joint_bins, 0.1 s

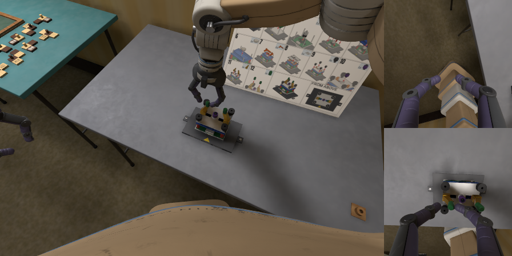R joints 102 -5 -120 66 -65 22 -77, 448 -80 153, 0 0 -100, -50 -87 0, 26, tips 0 -22 146, 0 21 146. L joints 130 63 -129 124 -77 11 -81, 308 399 218, 0 0 -100, 68 -73 0, 29, tips 0 23 146, 0 -22 146. Torso joints 516. Base. Head -5 60. Camera 87 -3 619, 50 -4 -87, -8 -100 0

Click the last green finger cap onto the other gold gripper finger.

128 129 128 129 128 128 128 53 128 128 128 128 128 128 128 128 128 128 128 128 128 59 128 128 128 128 128 128 128 128 128 128 128 128
